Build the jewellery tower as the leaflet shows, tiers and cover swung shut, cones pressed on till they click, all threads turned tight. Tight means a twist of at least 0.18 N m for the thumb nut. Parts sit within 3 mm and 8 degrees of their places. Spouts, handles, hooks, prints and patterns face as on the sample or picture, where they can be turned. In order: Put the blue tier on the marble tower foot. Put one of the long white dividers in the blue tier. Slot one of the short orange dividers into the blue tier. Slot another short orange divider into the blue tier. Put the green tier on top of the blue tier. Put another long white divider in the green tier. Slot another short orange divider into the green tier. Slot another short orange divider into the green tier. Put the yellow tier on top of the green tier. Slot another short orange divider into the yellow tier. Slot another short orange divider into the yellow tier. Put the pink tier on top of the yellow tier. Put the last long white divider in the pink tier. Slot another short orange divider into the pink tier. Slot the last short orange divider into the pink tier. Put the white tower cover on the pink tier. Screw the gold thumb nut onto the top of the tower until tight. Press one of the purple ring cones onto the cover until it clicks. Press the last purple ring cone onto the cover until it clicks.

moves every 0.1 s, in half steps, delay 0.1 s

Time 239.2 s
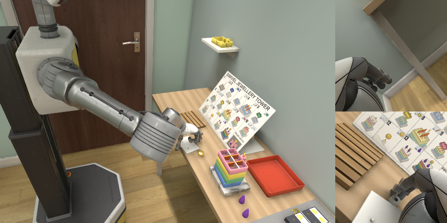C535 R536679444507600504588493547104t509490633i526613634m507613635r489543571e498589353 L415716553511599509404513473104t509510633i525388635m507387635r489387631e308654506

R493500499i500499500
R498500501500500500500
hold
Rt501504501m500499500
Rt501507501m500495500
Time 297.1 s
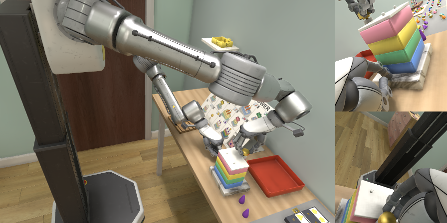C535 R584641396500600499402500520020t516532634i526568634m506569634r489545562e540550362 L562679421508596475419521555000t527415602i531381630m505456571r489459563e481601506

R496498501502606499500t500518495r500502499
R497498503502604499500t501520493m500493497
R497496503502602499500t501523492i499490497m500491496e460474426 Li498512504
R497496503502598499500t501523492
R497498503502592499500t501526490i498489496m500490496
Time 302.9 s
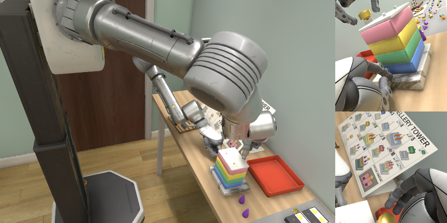C535 R583642397500600500551500586040t514522634i525579635m506578635r489544571e525530332 L562679421508596474420521555000t527415602i531382632m505456571r489459563e481601506

R502492499498454501500e547464576
R497498499498440501500e538494564
R496498501498426501500e536522557
R494500502499414503500e528540549
R494502500499406503500e528560549
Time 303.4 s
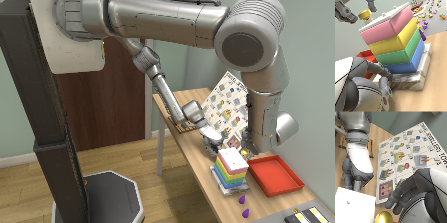C535 R584640396502600500503500600040t514522634i525579635m506578635r489544571e537522349 L562679421508596474420521555000t527415602i531382632m505456571r489459563e481601505

R496502501499400503500e522574549 Li498509503
R496502501499394503500e519584553
R496502500496392501500e517580560 Li498509502
R496502500496392501500e517570569
R496500501498390501500 Li498508502
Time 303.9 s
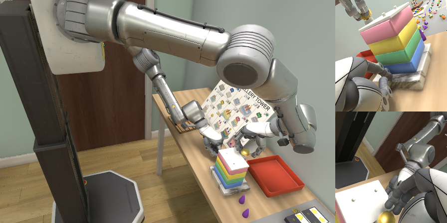C535 R584641396501600501421501562040t514522634i525579635m506578635r489544571e542538361 L562679421508596474420521555000t527415602i531382631m505456571r489459563e481601506

R496500501498392501500e520524576
R498498505498394501500 Li498509503
R497500503498406501500
R499500503498434501500
R496500501497464499500
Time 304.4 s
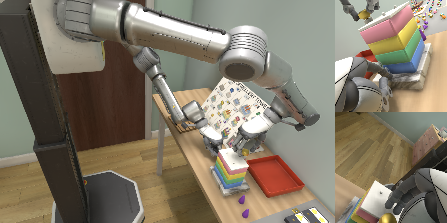C535 R584640396500600501404501471040t514522634i525579635m506578635r489544571e546540376 L562679421508596474419521555000t527415602i531381631m505456571r489459563e481601506

R496500501497486499500
hold
R499500503500500500500 Li498509504
hold
hold
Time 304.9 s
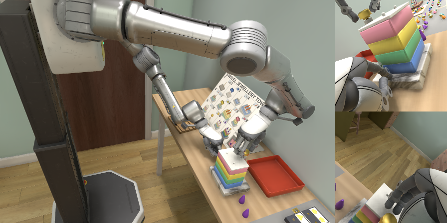C535 R584641396500600500410500456040t514522634i525579635m506578635r489544571e547538379 L562679421508596475419521555000t527415602i531381631m505456571r489459563e481601506

R496498501t500502500i500499500m501498500
R494498502t501505500i500495500m501494500 Li498508503
Rt501509500i500492500m500491500
R497498503t501506500i500491500m500495500 Li498507502
R497498503i500496500m500495500
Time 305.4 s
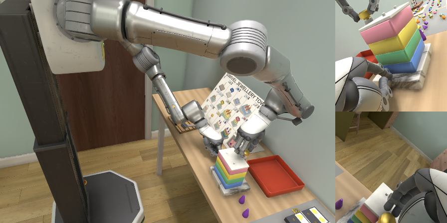C535 R583641396500600500410500456027t515528634i525573635m507571635r489544571e547538379 L562679421508596474419521555000t527415602i531381631m505456571r489459563e481601506

R496498501500504500500t500499500m500500501
R496498501500522500500t501514496i499495498m500493497r500500499 Li498509503
R496498501500546500500t503526491i499489496m499488494r500500497
R496500501500576500500t503530489i498487496m499487494 Li498510503
R498498501500598500500t503532488i498486496m499487495r500500497
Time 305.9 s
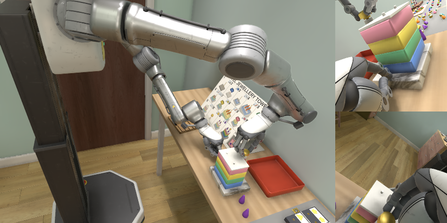C535 R583641397500600500402500479021t515531633i526569634m507568634r489544569e547540377 L562679421508596474419521555000t527415602i531381631m505456571r489459563e481601506

R497496499502608499500t504534486i498484495m499486494r500500497
R496498500502610499500t504535485i498482494m500485493r500500497
R496498501502610499500t503532487i498484495m500487494r500500497
R496498501502610499500t502528489i497487495m500489495r500501497e461484408
R496498501502610499500t502524492i497490497m500491497r500501497
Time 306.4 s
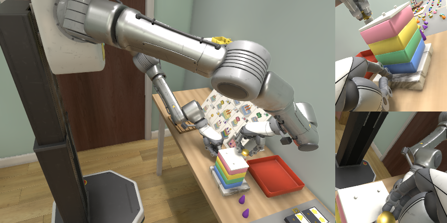C535 R584641396500600499428500569020t516532634i527569635m507567634r489544565e540544358 L562679421508596474419521555000t527415602i531382631m505456571r489459563e481601506

R496496501502606499500t501521493i498492497m500493497r500501497
R497496503501596497500t501518494i498492498m500495498
R497498503501590497500t501517495i499493498r500501498
R497498503502584499500t501516495m500495498
R499496503502578499500t501520494i499491498m500494498r500502499 Li498508503
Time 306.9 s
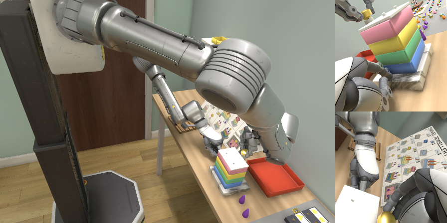C535 R584641396499600499510501600021t515531634i525569635m506568634r489545561e529537337 L561679421508596474419521555000t527415602i531382631m505456571r489459563e481601506

R499498503499576498500t501523492i498490497m500492497
R497498503499578498500t501524492i498489497
R498496505501584497500t501523492 Li498508502
R499496503499592498500t501523492i498490497
R499498503499600498500t501523492m500493497
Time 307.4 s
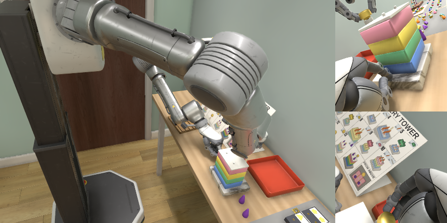C535 R584641396499600500574500567021t515531634i525569635m507567634r489547560e523533330 L561679421508596474419521555000t527415602i531382631m505456571r489459563e481601506

R500498504499604498500t501522493
R499496503498606501500t501522493m500494498
R499498503498610501500t501523493i499491497
R499498503497610499500t501522493e544530562 Li499509503
R499496503496612500500t501522493
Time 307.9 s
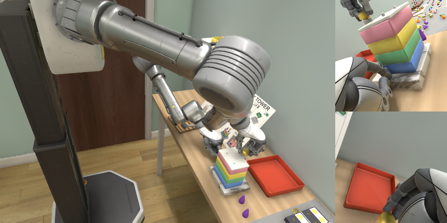C535 R584641396499600502597501477021t515531634i525569635m507567634r489547560e528535336 L562679422508596475419521555000t527415602i531381630m505456571r489459563e481601506

R499496503496612501500t501522493e546530577 Li499509504
R498498501496610501500t501522493
R498498501496606501500t501522493e532530569
R498496501496598501500t501522493
R498496501498570501500t501522492 Li499509503
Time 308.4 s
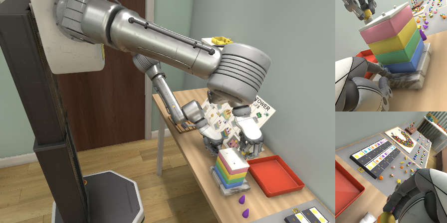C535 R583641396500600501534501406021t515531634i525569635m507567634r489547560e538543352 L562679422508596475419521555000t527415602i531381631m505456571r489459563e481601506

R498498501498542501500t501522492
R498496501498520501500t501522492
R498496501t501523492i499490497
Rt499516496i499493498m500496499
Rt499515496
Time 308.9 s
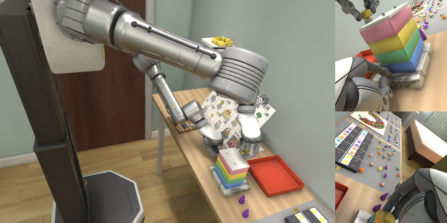C535 R583641396500600500506500400021t515531634i526570635m507568635r489547560e540546358 L562679421508596475419521555000t527415602i531380631m505456571r489459563e481601505

Rt499512497i499495499m500497499
Rt500504499i500498500m500499500 Li498510503
R500498500t500500499i501500500m500500499
R502498499i500500499
R502498499500496500500t500500499i500501500m500501500e505494507 Li498511503
R501498502500478500500
R500496500499456498500t500499500i500504500m500503500 Li498511503
R500496500501428497500t499494500i500507500m500509500r500498503
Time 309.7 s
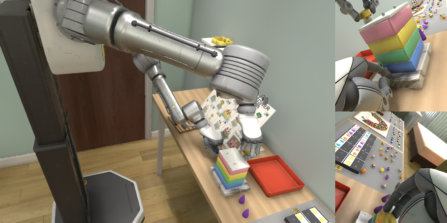C535 R584641396499600500513500401026t515528633i526571635m507570635r489547560e540545358 L562679421508596475419521555000t527415602i531380630m505456571r489459563e481601506

R497498499502406499500t499493501m500510500r500497507e477480449 Li498511504
R496498501500396500500t499494501m500507501r500497507 Li498512504
R496498501500396500500t500498500m500502500r500498507e471472443
R496500501502394499500t500501500
R499500503502394499500r500500503
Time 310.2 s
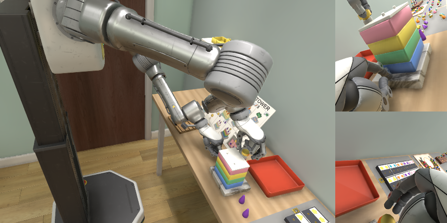C535 R584641396499600499581500442041t514521634i526578635m507580635r489543568e534539345 L562679421508596475419521555000t527415602i531381631m505456571r489459563e481601505

R496500501502394499500e461476445
R496498501503394501500r500500501
R498496501503396501500r500500501
R497498499503400501500
R497498499503404501500
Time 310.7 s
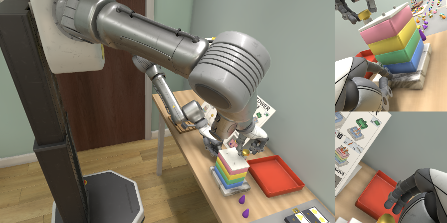C535 R584641397499600499594501533040t514523634i526578635m507579635r489543571e525533332 L562679421508596475419521555000t527415602i531382631m505456571r489459563e481600505

R497498499503410501500 Li497511504
R498498501503420501500
R499498503502426499500e513520516
R498498501502428499500
R497500499501428502500 Li497510503
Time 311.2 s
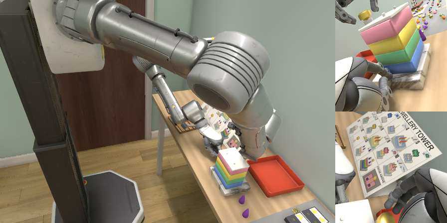C535 R584641397501600499542500591039t514523634i526578635m507579635r489543571e525533332 L562679421508596474419521555000t527415602i531382631m505456571r489459563e481601505

R499498503501424502500
R499498503499418503500
R499498503498410501500 Li498510503
R499498503498404501500
R499498503499400503500
